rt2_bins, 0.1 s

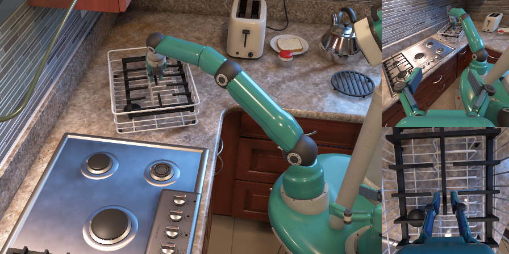R 205 -827 1029, -18 -38 -91, -90 44 -1, 24. L 296 107 1291, 6 -94 -35, -99 0 -15, 96. Camera 927 401 2058, -43 -60 -68, -81 59 0

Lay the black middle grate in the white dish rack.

0 129 131 134 128 128 128 192 128 128 128 128 128 128 0
